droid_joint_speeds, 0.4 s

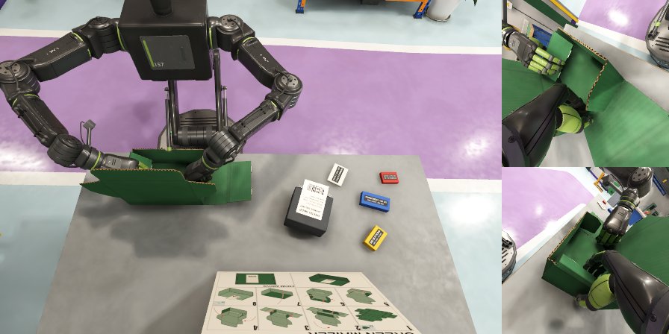R joints 102 38 -104 82 131 -57 -56, 520 -97 842, 3 5 -100, 4 100 5, 52, tips 15 18 124, 21 85 125, 4 85 124, -12 82 122, -28 79 109. L joints 87 37 -81 83 101 -67 -63, 557 116 825, 33 8 -94, 16 98 14, 0, tips 17 -38 125, 21 -51 126, 5 -50 124, -13 -48 122, -27 -48 108. Torso joints 248. Base. Camera 922 244 1657, -46 4 -89, 5 100 2

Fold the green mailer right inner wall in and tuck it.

[0.02, 0.01, 0.00, 0.00, -0.02, -0.03, 0.01, 0.62, 0.000, 0.000, 0.000, 0.000, 0.000, 0.000, 0.000, 0.000, 0.000, 0.000, 0.006, -0.001, 0.000, 0.000, 0.000, 0.00, 0.00, 0.00, 0.00, 0.00, 0.00, 0.00, 1.00, 0.000, 0.000, 0.000, 0.000, 0.000, 0.000, 0.000, 0.000, 0.000, 0.000, 0.000, 0.000, 0.000, 0.000, 0.000, 0.000, 0.000, 0.000, 0.000]
